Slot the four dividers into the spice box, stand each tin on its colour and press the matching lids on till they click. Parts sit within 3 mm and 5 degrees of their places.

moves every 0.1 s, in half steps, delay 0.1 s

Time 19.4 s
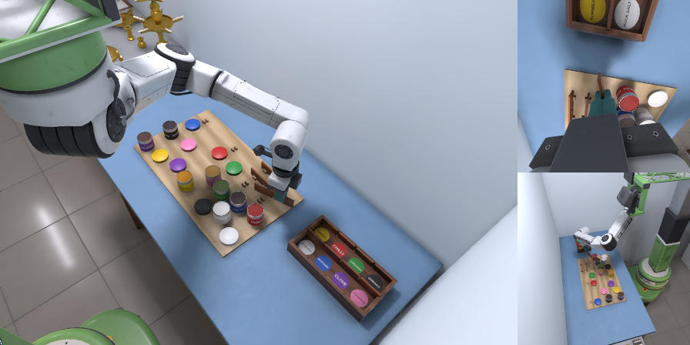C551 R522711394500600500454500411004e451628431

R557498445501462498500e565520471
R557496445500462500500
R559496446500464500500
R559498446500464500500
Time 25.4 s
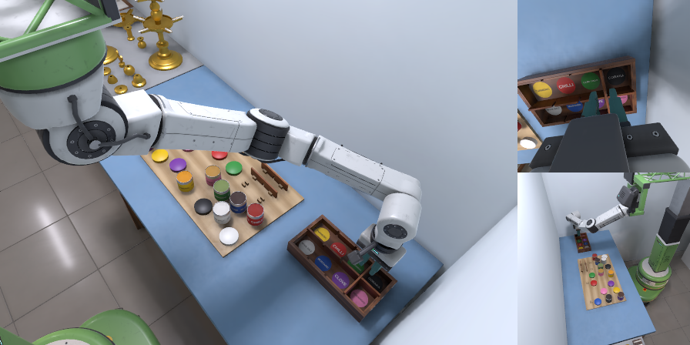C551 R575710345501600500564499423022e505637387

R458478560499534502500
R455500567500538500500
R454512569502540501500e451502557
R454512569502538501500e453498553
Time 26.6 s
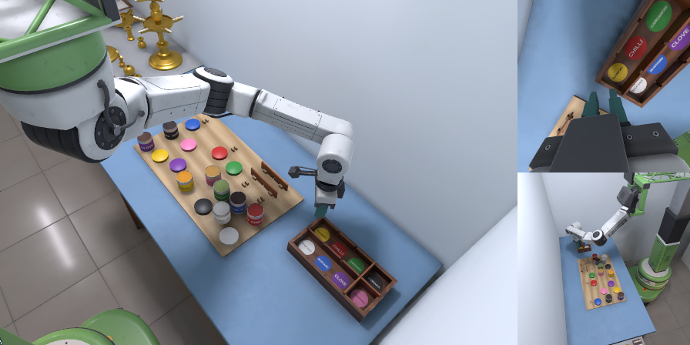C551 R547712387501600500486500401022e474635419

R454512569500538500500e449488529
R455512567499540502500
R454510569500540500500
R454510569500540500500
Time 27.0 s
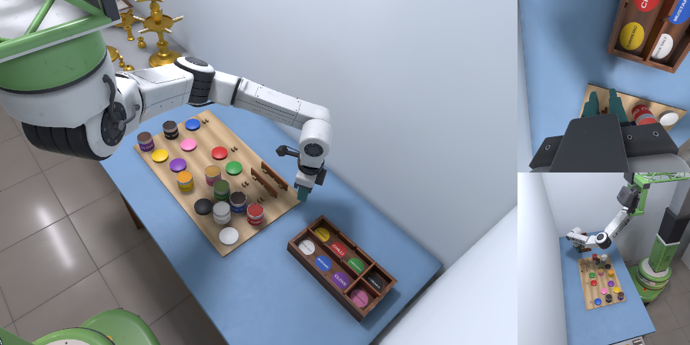C551 R537714402500600500458500409022e463632426

R454512569500538500500
R455512567500538500500
R456510565502538501500e459482516
R460508561502534501500e465482514
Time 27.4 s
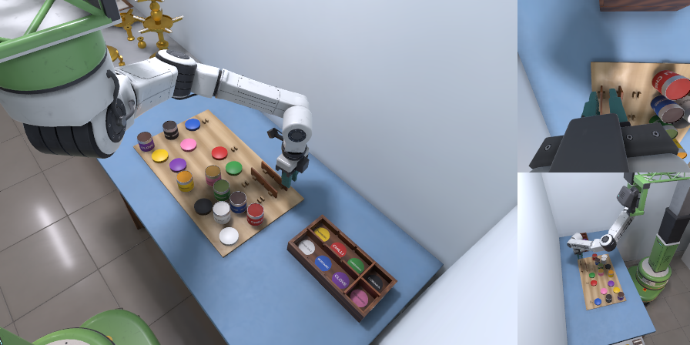C551 R527717417500600500435500424022e452630430

R472506544500524500500e476488509
R483504527500516500500
R492502512500508500500
R496500503
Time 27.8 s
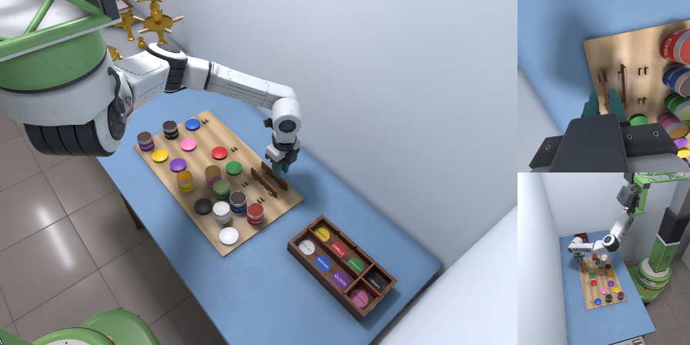C551 R522718425500600500424500436022e446628432

hold
hold
R501516498
R499532497
R499542497
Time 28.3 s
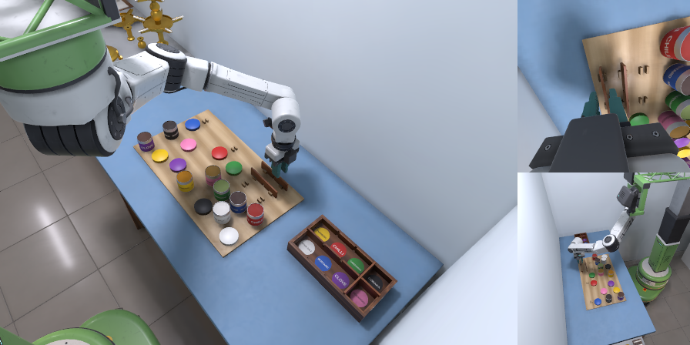C551 R522719425500600500423500436022e446628431

R500542500500500500478
R500532500
R500514500
R500504500
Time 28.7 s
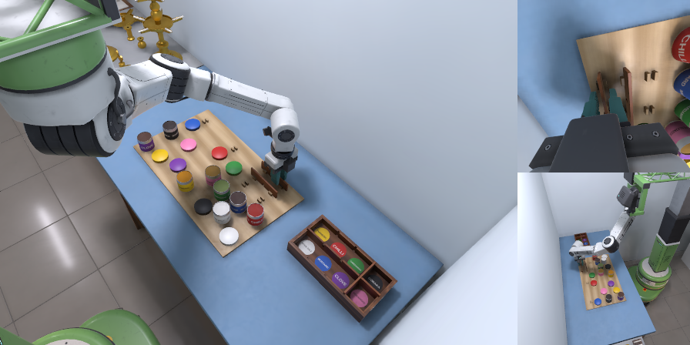C551 R522728425500600500423500436022e447633429

hold
hold
hold
hold
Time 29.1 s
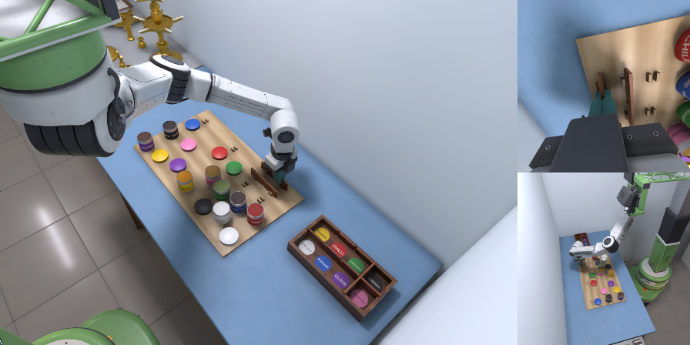C551 R522728425500600500423500436004e447633429

R500498500
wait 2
R500486500
R501470498500498500500
R507444490500494500500
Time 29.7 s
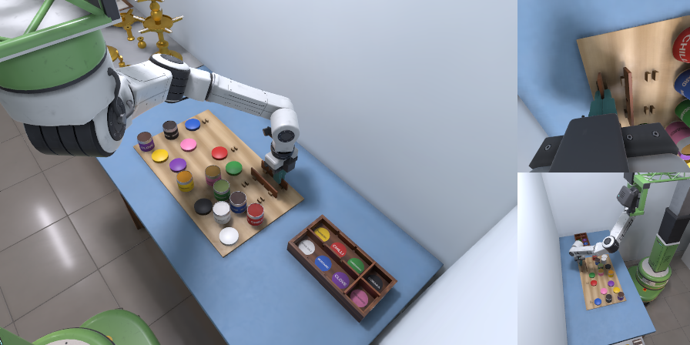C551 R522726425500600500423500436004e447633429

R512428479500486500500e503464517
R522434464500476500500e516470512
R530454450500468500500
R534476443499464502500
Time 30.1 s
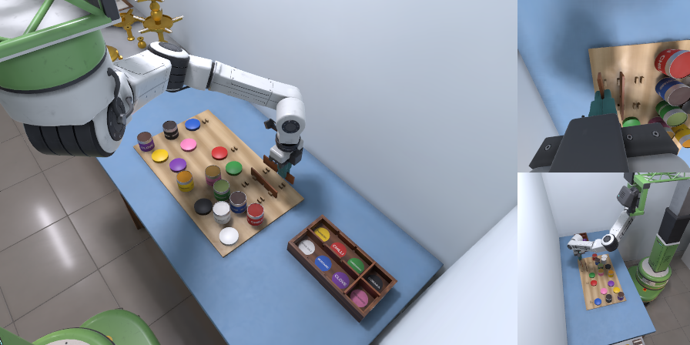C551 R525713419500600500432500427004e448627432

R536488442499462502500
R535496444500462500500
R535498444501462498500
R535498444500462500500e542512482
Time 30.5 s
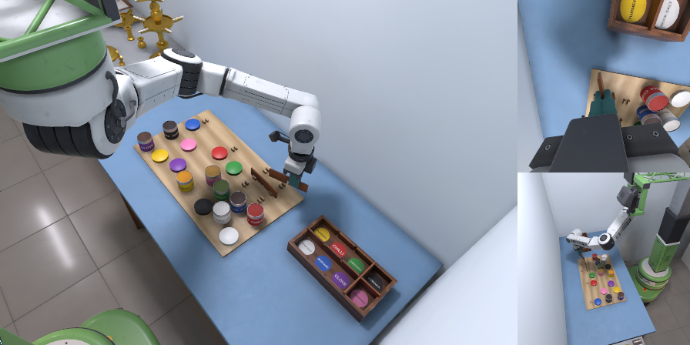C551 R533711407500600500455500411004e455629429

R535498444500464500500e544510481
R535496444500464500500e543512478
R534498443500462500500e540516477
R535498444500462500500
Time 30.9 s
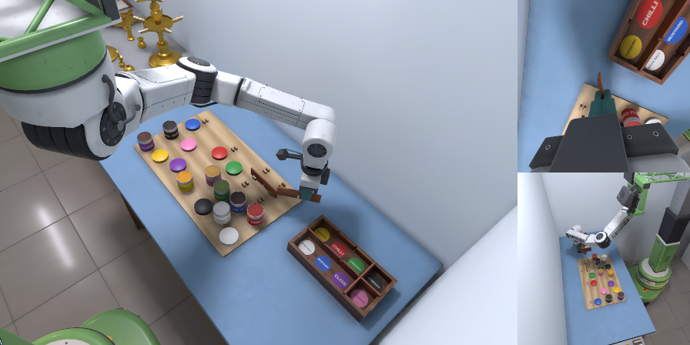C551 R540711395500600500481500402004e464632425

R535496444500462500500
R535496444501462498500
R535498444501464498500
R534498443500464500500
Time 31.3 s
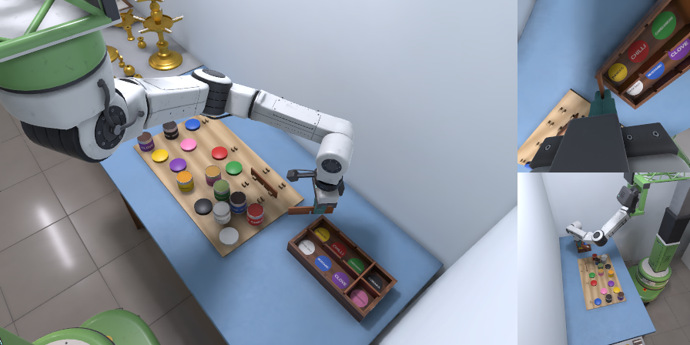C551 R548710383500600500509500400004e473636419

R534498443500462500500e545508466
R535498444500462500500e545506466
R535500444500462500500e542508462
R534502443498464499500e541510460
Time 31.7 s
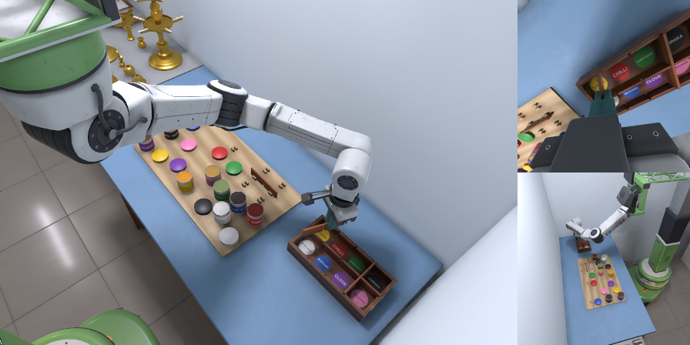C551 R555710373500600500532500405004e483638412

R535504446501464498500
R534508447501464498500
R529512452500468500500
R520516467500478500500
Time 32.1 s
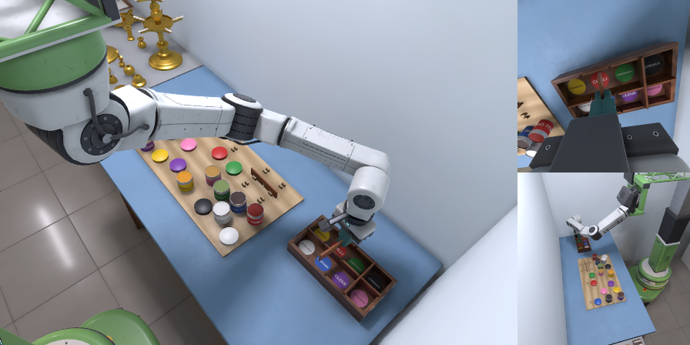C551 R563711360500600500559500419004e491640403

R511516481501488498500
R506510492
R502504496498498499500
hold
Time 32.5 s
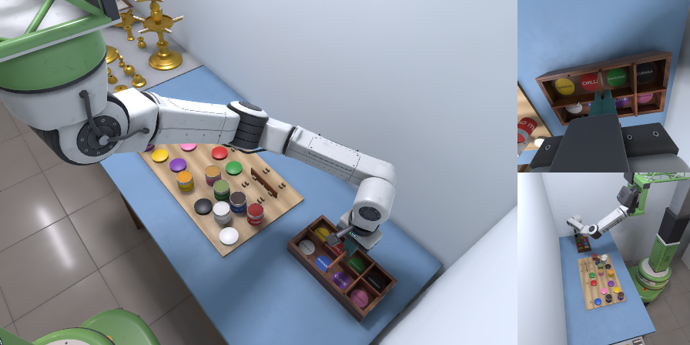C551 R565714356500600500565500424004e495642398

R500498500500500500500
R500500500
R498506499
R496514498
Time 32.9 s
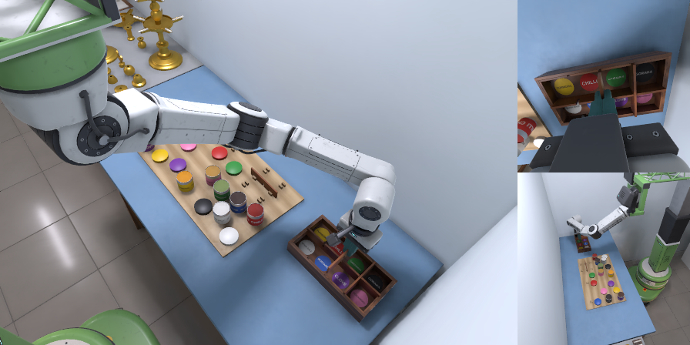C551 R565715356500600500566500425004e494642398

R496518498
R498518499
R500512500
R501506498
